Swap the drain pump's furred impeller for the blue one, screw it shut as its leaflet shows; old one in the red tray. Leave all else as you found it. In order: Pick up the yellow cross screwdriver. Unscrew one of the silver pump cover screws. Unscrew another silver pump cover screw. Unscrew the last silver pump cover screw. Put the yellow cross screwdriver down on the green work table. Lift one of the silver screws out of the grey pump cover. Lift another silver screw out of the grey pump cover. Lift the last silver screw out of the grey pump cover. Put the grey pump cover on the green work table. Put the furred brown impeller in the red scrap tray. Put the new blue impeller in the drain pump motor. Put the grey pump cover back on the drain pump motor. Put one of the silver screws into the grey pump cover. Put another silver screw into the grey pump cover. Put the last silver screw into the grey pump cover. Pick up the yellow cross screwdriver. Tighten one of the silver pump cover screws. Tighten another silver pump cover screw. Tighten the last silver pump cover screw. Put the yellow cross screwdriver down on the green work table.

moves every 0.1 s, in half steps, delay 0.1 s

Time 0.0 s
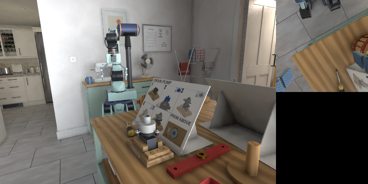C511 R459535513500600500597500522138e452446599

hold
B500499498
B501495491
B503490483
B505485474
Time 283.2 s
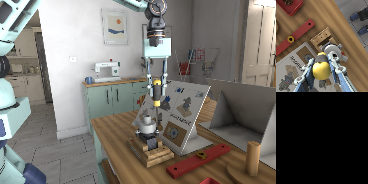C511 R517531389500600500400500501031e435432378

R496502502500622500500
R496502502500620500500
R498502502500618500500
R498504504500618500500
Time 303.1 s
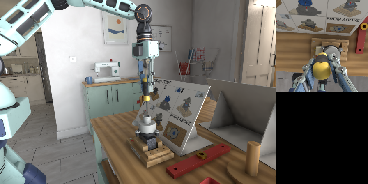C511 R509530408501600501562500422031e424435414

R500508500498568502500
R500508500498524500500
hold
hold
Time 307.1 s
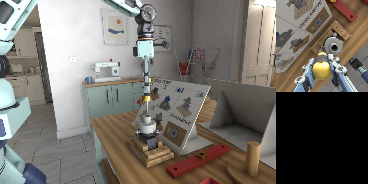C511 R510530408500600500478500403031e432430379

R498506496500624500500
R496506498498624500500
R496506500498624500500
R496506498500622500500
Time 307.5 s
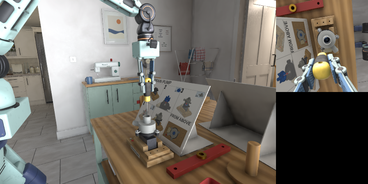C511 R509530407500600500410500456031e430429384

R496506498500622500500
R498506500500622500500
R498506502498624500500
R496506502498624500500
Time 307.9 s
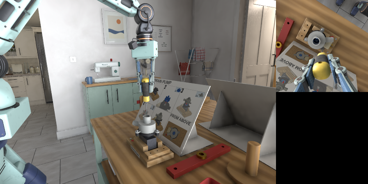C511 R508530407500600500409500542031e428428389

R496506502500622500500
R498506504500622500500
R500506504498624500500
R500506506498620500500e492506538
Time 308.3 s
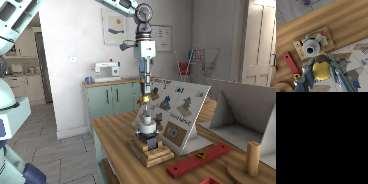C511 R507530407500600501478499597031e426428394

R500506504500622500500
R502506504498624500500
R502506504498622500500
R502506502498622500500
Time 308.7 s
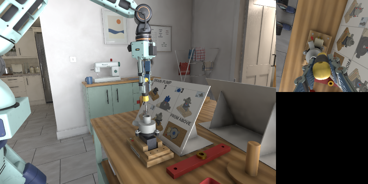C511 R507530408500600500562500579031e425430401

R504506502500622500500
R504506502498622500500
R504506502498622500500
R504506500498624500500
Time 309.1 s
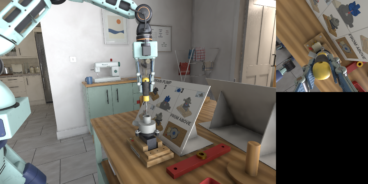C511 R508530409500600501600500501031e425432408

R504506498500624500500e500524540
R504506498500622502500
R504506500498622502500
R502506500498612502500
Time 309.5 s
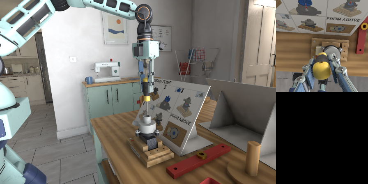C511 R509530408500600501562501422031e425436415

R500506500498572500500
hold
R500506500500506500500
hold
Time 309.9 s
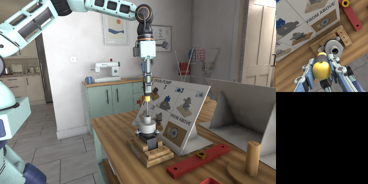C511 R509530408500600500514500401031e424439419

R500504500
R500498502
R500492502500492500500
R498490502500452500500
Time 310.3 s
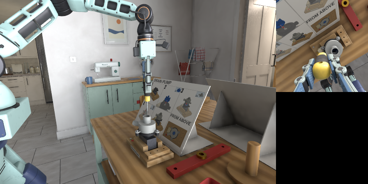C511 R509530408500600500514500401031e424439419

R496494502500406500500
R496498502500386500500
R498500502500382500500
R496498502500380500500
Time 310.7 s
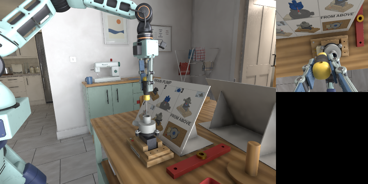C511 R509529408500600500566500424031e424436414

R496498500502380500500
R496500500502380500500
R496500498500382500500
R496500498500382498500
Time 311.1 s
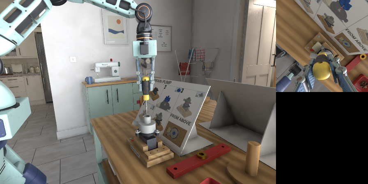C511 R508529408500600500600500505031e424432407

R496498498500382500500
R498498496500382500500
R500500496500380500500
R500500494500380500500e506494478
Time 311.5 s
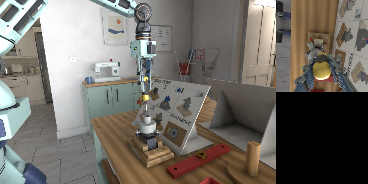C511 R507529408500600500559500581031e425429401

R500500494500382500500
R500500496500382500500
R502500496500380500500
R504498498500382500500
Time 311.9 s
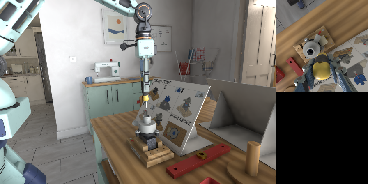C511 R507529407500600500473500596031e426428395

R504498498500378500500
R504500498500380500500
R504500500500380500500
R506500502500378500500
